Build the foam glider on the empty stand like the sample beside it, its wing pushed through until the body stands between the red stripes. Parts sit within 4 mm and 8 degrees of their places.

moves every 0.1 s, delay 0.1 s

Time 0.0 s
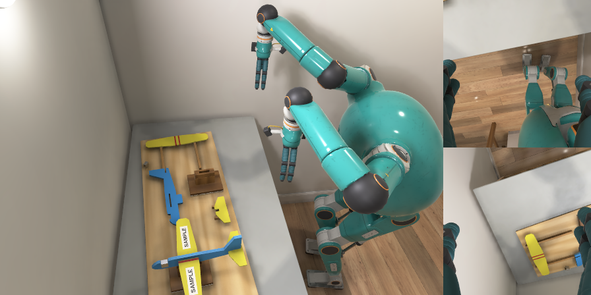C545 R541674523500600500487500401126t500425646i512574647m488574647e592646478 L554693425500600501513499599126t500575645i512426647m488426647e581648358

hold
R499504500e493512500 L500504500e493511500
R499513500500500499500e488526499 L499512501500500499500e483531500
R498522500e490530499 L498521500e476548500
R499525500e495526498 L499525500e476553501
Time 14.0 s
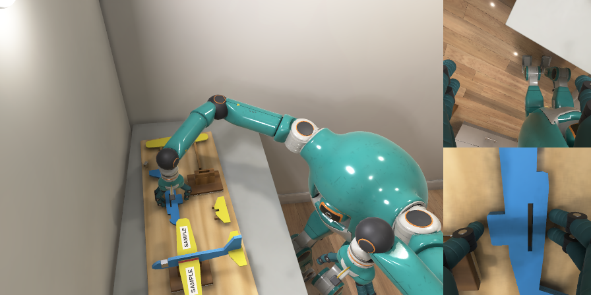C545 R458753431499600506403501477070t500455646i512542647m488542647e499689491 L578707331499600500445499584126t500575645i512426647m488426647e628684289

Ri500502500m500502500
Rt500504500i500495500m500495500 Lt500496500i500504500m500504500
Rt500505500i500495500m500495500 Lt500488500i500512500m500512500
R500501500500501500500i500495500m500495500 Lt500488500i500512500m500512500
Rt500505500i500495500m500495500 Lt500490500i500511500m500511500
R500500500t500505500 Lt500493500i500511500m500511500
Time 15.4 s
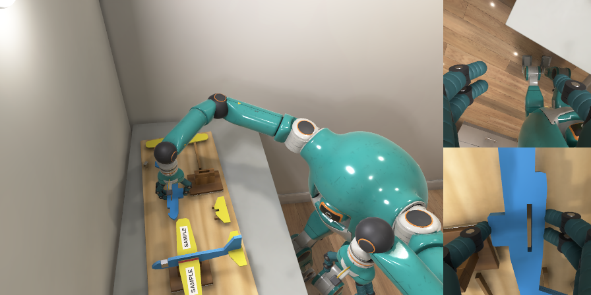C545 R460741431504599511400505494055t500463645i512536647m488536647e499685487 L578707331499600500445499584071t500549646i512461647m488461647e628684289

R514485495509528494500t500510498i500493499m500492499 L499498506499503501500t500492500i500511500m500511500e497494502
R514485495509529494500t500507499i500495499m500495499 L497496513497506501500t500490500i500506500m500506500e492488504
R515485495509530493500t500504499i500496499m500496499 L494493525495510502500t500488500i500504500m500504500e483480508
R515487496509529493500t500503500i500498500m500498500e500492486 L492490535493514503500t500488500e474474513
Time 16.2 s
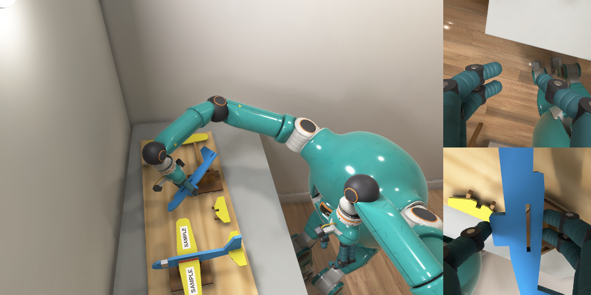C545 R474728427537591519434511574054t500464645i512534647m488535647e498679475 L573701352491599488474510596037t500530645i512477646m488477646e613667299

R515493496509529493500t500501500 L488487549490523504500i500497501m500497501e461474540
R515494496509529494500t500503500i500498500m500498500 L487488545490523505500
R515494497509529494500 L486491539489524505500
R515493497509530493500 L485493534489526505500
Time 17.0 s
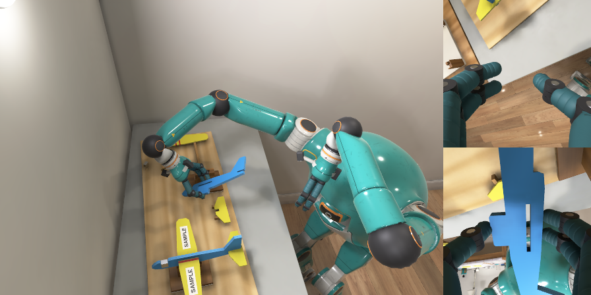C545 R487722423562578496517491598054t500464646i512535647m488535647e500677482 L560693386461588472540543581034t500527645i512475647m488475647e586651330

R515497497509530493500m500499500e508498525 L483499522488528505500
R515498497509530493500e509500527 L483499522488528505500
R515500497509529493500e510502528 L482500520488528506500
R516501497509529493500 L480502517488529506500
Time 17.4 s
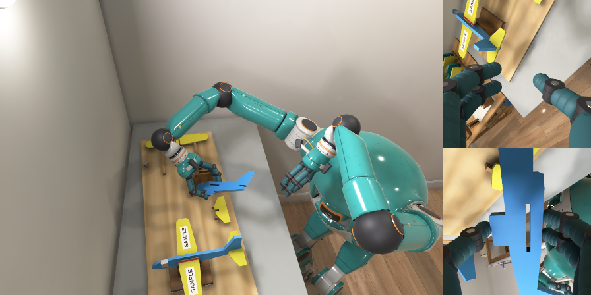C545 R494721421564574478556475579054t500463646i512535647m488535647e503676493 L552692396443579477564560548034t500527645i512475647m488475647e581652336

R516501497509529494500 L477505512488529505500e495511494
R516502497509529494500 L475508506487528505500
R514502497508526494500 L472510501487528506500
R512501497507522494500 L469513497488528506500
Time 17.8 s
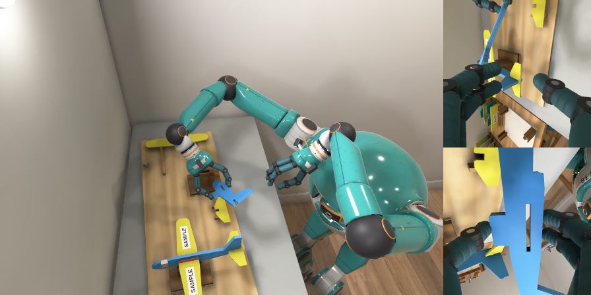C545 R501721419557573461581460544054t500463646i512535647m488535647e509676505 L541693402430570489570571506034t500527645i512475647m488475647e578657335

R508500498505516496500 L467515495489528505500
R505500499503510498500 L467516496489526505500
R503500499 L470515498491521505500
R501500500500501499500 L474514499493515503500
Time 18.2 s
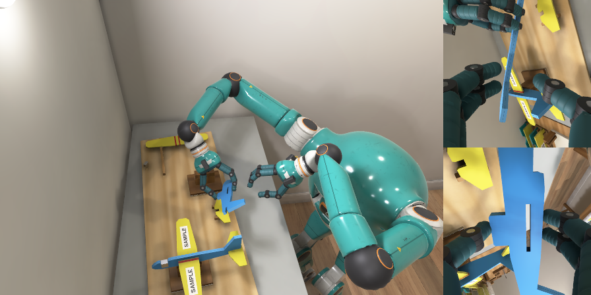C545 R505722418550573453586453519054t500463646i512535647m488535647e512677511 L527700401424564508559573466034t500527645i512475647m488475647e578669324

L480512500496509502500
R499500501500500500500 L487509501498504501500
R500500500 L494504501
L499501500500501500500
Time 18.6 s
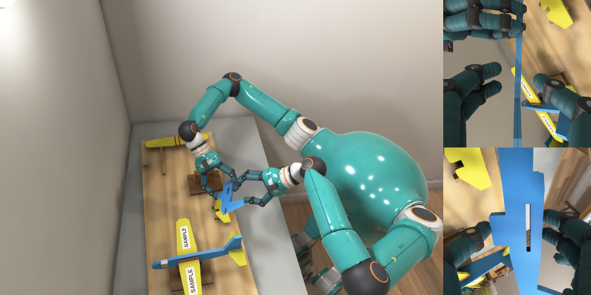C545 R505722418550573453586452518055t500463646i512535647m488535647e512677511 L519704401423563515550572452034t500527645i512475647m488475647e577675321

L500500500
hold
L499501500t500496500i500504500m500504500
L491507499501499500500t500495500i500505500m500505500
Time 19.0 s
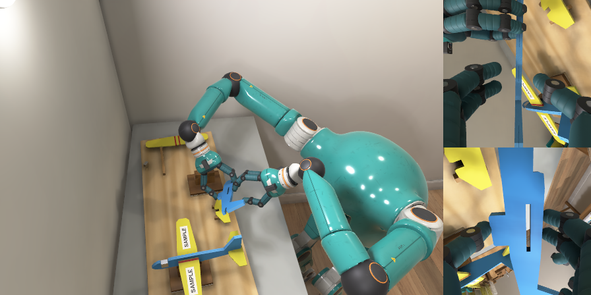C545 R505722418550573453586452518055t500463646i512535647m488535647e512677511 L518705401424563515549572452034t500527645i512475647m488475647e577676320

L483513498502499500500t500495500i500505500m500505500
L479515498502499500500t500495500i500505500m500505500
L481514500t500495500i500505500m500505500
Rt500502500i500498500 L487511501t500495500i500505500m500505500
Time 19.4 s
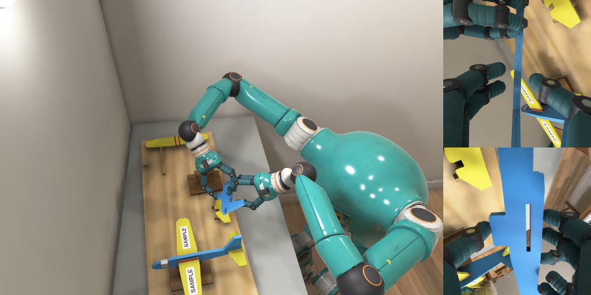C545 R505722418550573453586452518055t500463646i512535647m488535647e512677511 L513709401424562516550573453025t500522645i512479647m488479647e575680321

L492507501t500495500i500505500m500505500
Lt500495500i500505500m500505500
Lt500495500i500505500m500505500
L500500500t500495500i500505500m500505500
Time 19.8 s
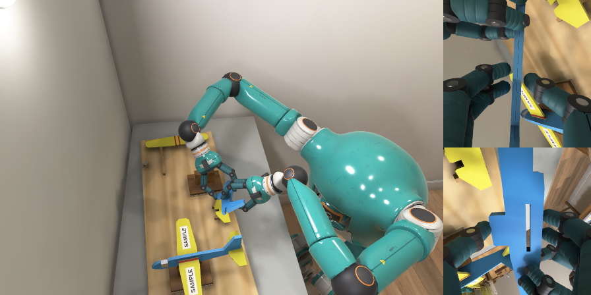C545 R505722418550573453586452518055t500463646i512535647m488535647e512677511 L508713401423562516550573454013t500515645i512486647m488486647e574682321

Lt500497499i500503499m500503499
Ri500499500 Lt500494497i500506498m500505498
Lt500490495i500508496m500508496
Rt500502500
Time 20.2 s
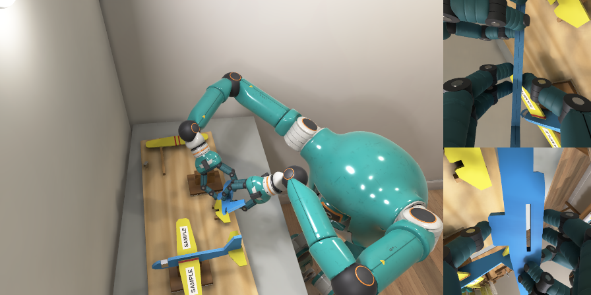C545 R505722418550573453586452518055t500463646i512535647m488535647e512677511 L508713401423562516550573454006t500512645i512489647m488489647e574682321

Rt500501500i500499500m500499500
R499500501t500499500i500500499m500500499
Rt500498500i500501500m500501500
R499499501t500497500i500502500m500502500 Lm500506498
R498497502t500496500i500504500m500503500
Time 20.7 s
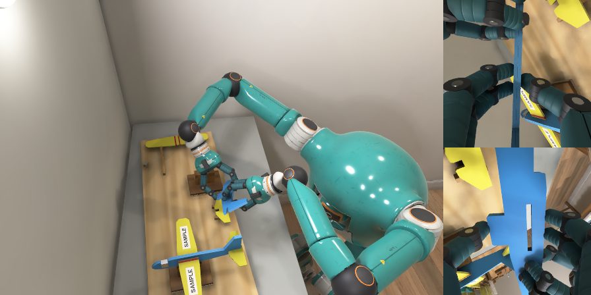C545 R505722418550573453586452518060t500460646i512537647m488537647e512677511 L508713401423562516550573454003t500510644i512490646m488491645e574682322

R496494504t500492500i500509500m500509500 L499499500501499500500
R492489511501501502500t500494500i500507500m500507500 L498498500502496500500
R488484519502503503500t500497500 L496497500504493499500
R483481529504505506500t500500499 L493494501508489498500
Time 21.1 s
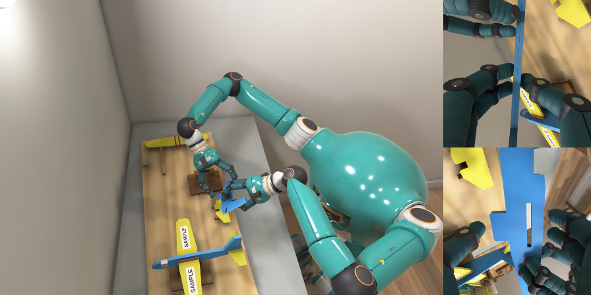C545 R503719421549574453587453517073t500454646i512544647m488544647e513677512 L507713401423562515551574456003t500510644i512490646m488490646e573682322

R479483536506507508500 L489492501511484497500
R475489539508509509500 L486490501514478496500
R471497539509509510500 L485489502516475495500
R465505537508509511500 L486490505517474495500
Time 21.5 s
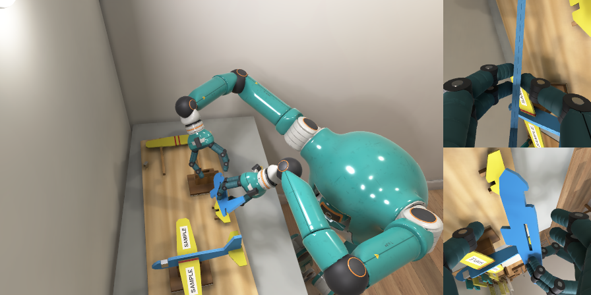C545 R494713435536582455592462505074t500454645i512545647m488545647e519679519 L503709401423564506562576482003t500510644i512490646m488490646e570682328

R461511533507508510500 L488492508517474495500
R459513531507508509500 L491496513516474495500
R458514530507507509500 L494499517516474495500
R457516529506506508500 L496501520517474496500
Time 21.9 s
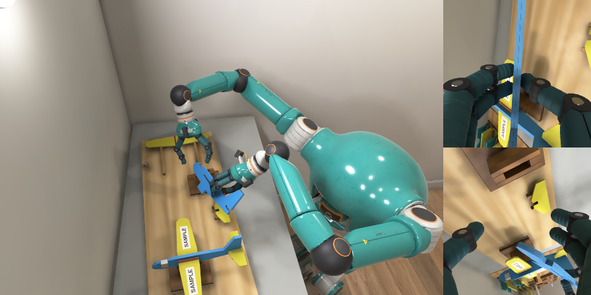C545 R479716449520590460596475491074t500454645i512545647m488545647e521680522 L498706403428569496567571522003t500510644i512490646m488490646e564680340

R456518527506506507500 L497501521517474496500
R455519525505505506500 L497501522517474495500
R455520523504504505500e490496486 L498502522517475495500
R455521523503504505500 L499504525516475496500
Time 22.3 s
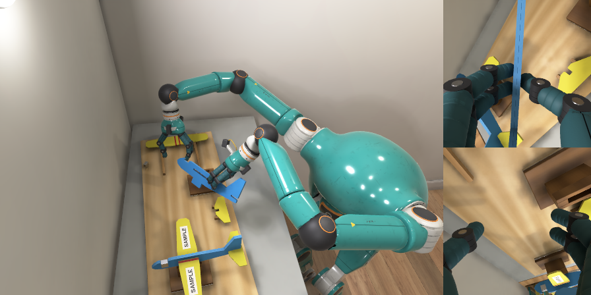C545 R457724463505594468597487479074t500454645i512545647m488545647e518680519 L496706413438577487552553567003t500510644i512490646m488490646e560680355

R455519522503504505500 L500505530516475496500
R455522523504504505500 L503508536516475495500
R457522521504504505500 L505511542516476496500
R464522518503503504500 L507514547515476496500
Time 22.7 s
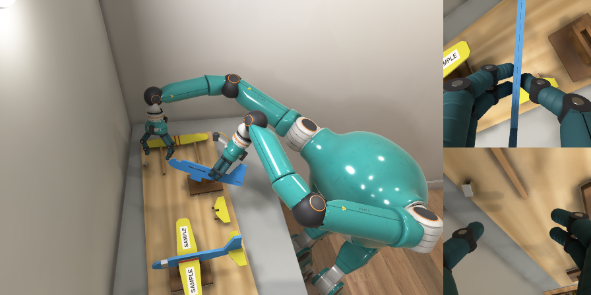C545 R438733473498596472596495473074t500454645i512545647m488545647e511680510 L496709426449585486524530592003t500510644i512490646m488490646e559681372

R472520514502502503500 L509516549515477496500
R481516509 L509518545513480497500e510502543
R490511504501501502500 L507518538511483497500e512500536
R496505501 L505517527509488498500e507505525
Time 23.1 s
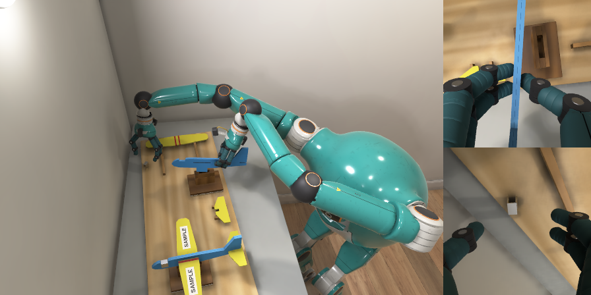C545 R425741479493597475595499470074t500454645i512545647m488545647e504684500 L500716446459591489492508599003t500510644i512490646m488490646e563683393

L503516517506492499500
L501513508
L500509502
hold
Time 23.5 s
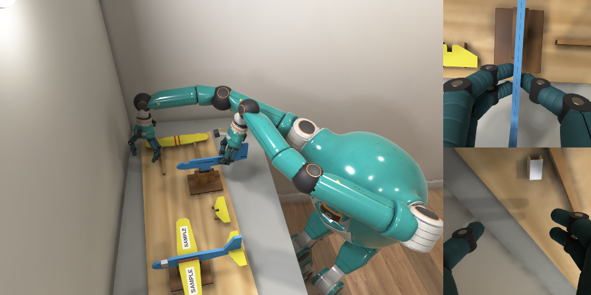C545 R424743480492597476595501470074t500454645i512545647m488545647e503685500 L502723455463592492479500598003t500510644i512490646m488490646e565686400

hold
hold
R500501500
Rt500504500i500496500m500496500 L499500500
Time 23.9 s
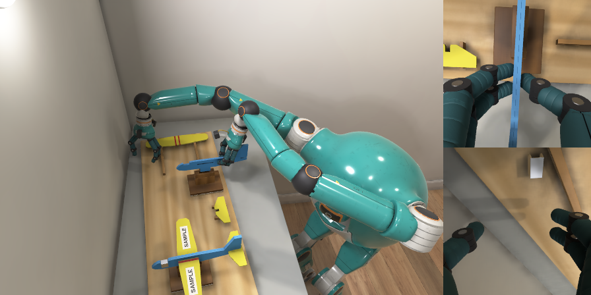C545 R424743480492597476595501470074t500454645i512545647m488545647e503685500 L501724455462592493479500598003t500510644i512490646m488490646e565686400

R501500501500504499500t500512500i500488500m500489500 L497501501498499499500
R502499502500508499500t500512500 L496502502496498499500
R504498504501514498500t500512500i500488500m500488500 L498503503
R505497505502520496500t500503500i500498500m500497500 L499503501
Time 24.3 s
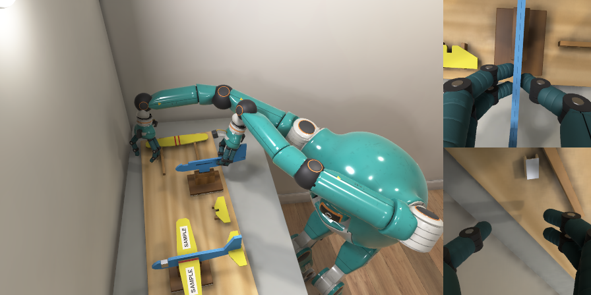C545 R424743480491597477592499462055t500464645i512535647m488536647e504685501 L500724455464593489478503597003t500510644i512490646m488490646e567686405

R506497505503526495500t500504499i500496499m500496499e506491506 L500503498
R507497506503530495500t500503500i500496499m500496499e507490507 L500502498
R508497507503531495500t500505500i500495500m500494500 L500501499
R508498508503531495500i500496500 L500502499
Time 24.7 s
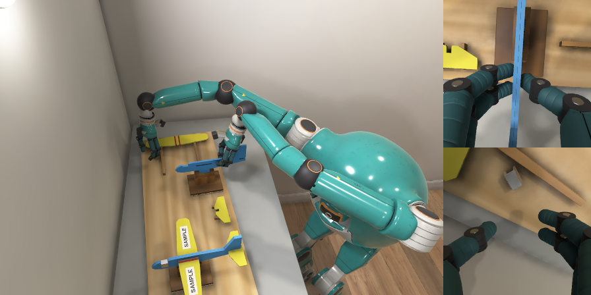C545 R427741483490598485570496428044t500469645i512530646m488531646e507681504 L500725455464592489478503597003t500510644i512490646m488490646e567686405

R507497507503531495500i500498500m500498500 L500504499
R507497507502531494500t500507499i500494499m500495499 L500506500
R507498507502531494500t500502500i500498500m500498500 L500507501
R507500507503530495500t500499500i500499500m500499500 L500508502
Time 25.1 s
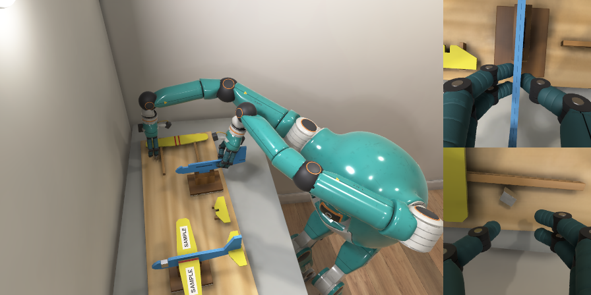C545 R431740487493600493530496405035t500474645i512526646m488526646e508680505 L500727455463592489478503597003t500510644i512490646m488490646e566687404

R506502506503525496500t500497501 L500506501
R505505505502520497500i500501500m500501500 L500504500
R503507503501513497500 L500502500
R502507502501507498500
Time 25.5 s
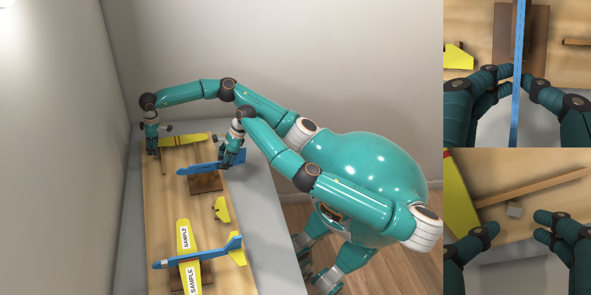C545 R433742489497600499495499400037t500472646i512526646m488526646e508680505 L500730455463592489478503597003t500510644i512490646m488490646e566689404

hold
hold
hold
R500507500t500502499i500499500m500499500 Lt500496499i500503499m500503499
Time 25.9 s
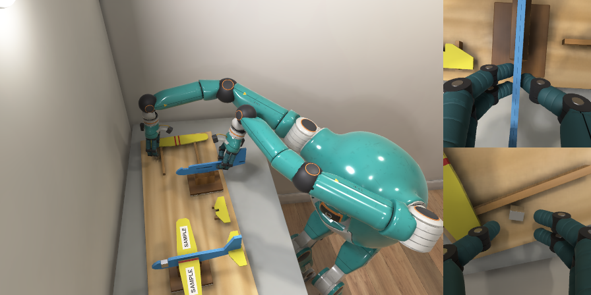C545 R433743489498600500491500400037t500472646i512526646m488526647e507680505 L500730455463592489478503597003t500510644i512490646m488490646e566689404

R500514501499499500500t500506498i500497499m500496499 Lt500499500i500501500m500501500
R500517501t500502499i500499500m500499500 Lt500502500i500498500m500498500
R500515501t500505499i500497499m500496499e497501498 Lt500503500i500497500m500497500
R499511500500500499500t500500501i500499501m500499501 L500497500t500504500i500496500m500496500
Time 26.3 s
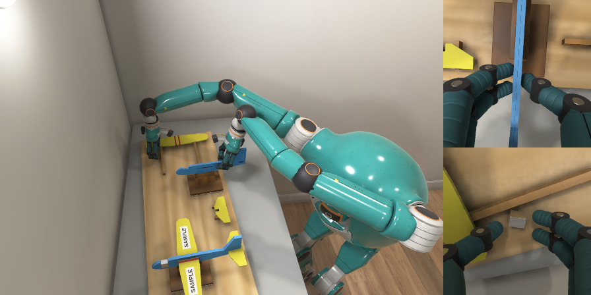C545 R433749490499600499492499400032t500476644i512525646m488525646e507681505 L500730455463592489478503597006t500512645i512489646m488489646e566689404

R499506500t500502500i500498500m500498500 L500493499t500509500i500492500m500491500
R500503500t500498501i500500501m500500501 L501486499500500499500t500517500i500484500m500483500
L502478497t500523501i500477501m500477501
L502471492501500497500t500527501i500472501m500472501
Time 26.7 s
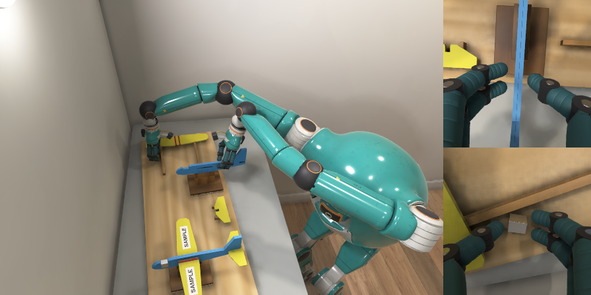C545 R433751490500600499492499400030t500476645i512523646m488523647e506682504 L501725455464593489478503597028t500524645i512479646m488478646e567687405

L501468484501500495500t500529500i500470500m500471500
L501474475502500493500t500528500i500470500m500471500
L502484468503500490500t500530499i500475500m500473499
L501498462504500489500t500520500i500479500
